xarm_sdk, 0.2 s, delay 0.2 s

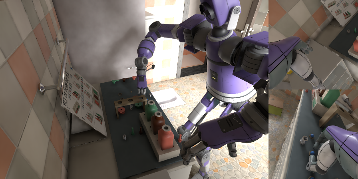R 362 -246 832, 0 0 -100, 46 89 0, 10, tips 18 29 107, 18 65 108, 6 43 74, -10 40 66. L 492 393 1124, 0 0 -100, -89 46 0, 96, tips 15 12 123, 21 -106 124, 4 -106 125, -13 -107 122. Base. Camera 744 548 1497, -30 -76 -57, -92 40 -5
right.set_servo_cartesian([361.5, -246.5, 831.8, -179.8, 0.0, 152.6])
right.set_gripper_position(93)
right.move_thumb(18.0, 28.7, 106.6)
right.move_index(17.8, 65.1, 108.1)
right.move_middle(6.2, 43.2, 74.2)
right.move_ring(-9.9, 40.4, 66.2)
left.set_servo_cartesian([491.8, 393.4, 1123.5, 179.8, 0.1, -117.5])
left.set_gripper_position(850)
left.move_thumb(15.0, 12.0, 123.1)
left.move_index(21.1, -105.7, 124.2)
left.move_middle(4.0, -106.2, 125.3)
left.move_ring(-12.5, -106.9, 121.5)
base.move(0.0, 0.0, 0.0)

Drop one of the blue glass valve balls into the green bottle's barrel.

right.set_servo_cartesian([361.7, -246.4, 823.8, -179.8, 0.0, 152.6])
right.set_gripper_position(94)
right.move_thumb(18.1, 28.6, 106.7)
right.move_index(17.8, 65.2, 108.2)
right.move_middle(6.2, 43.3, 74.3)
right.move_ring(-9.9, 40.4, 66.3)
base.move(-0.2, -0.1, 0.0)
